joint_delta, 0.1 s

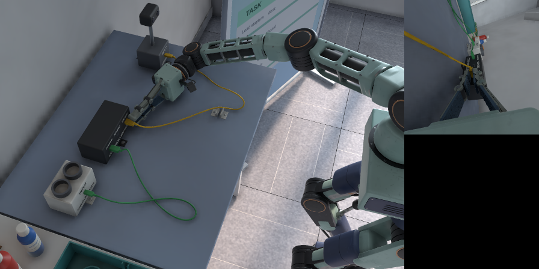R joints 43 103 68 42 9 67 -22, 734 9 43, 38 92 -14, 5 13 99, 9. Torso joints 333. Base. Camera 316 782 1077, 17 -59 -79, -96 -28 0

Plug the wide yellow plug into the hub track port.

R491502503489504485502491
